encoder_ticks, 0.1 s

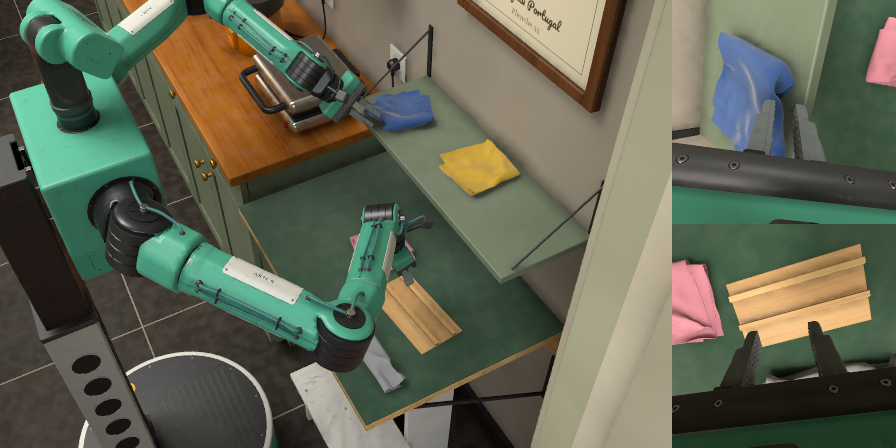R joints 68 51 -89 102 61 -69 57, 609 -273 139, 25 0 -97, 0 -100 0, 47. L joints 100 29 -107 103 53 -53 -5, 699 35 348, 66 -26 -71, -73 0 -68, 18. Torso joints 765. Base. Camera 25 -1251 1504, 28 63 -72, 89 -45 -5
2825,2627,1041,3210,2736,1258,2691,47,3186,2377,833,3215,2651,1450,1995,18,765,0,0,2048

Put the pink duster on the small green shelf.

2825,2627,1041,3210,2736,1258,2691,47,3199,2388,840,3237,2687,1436,1988,18,765,0,0,2048
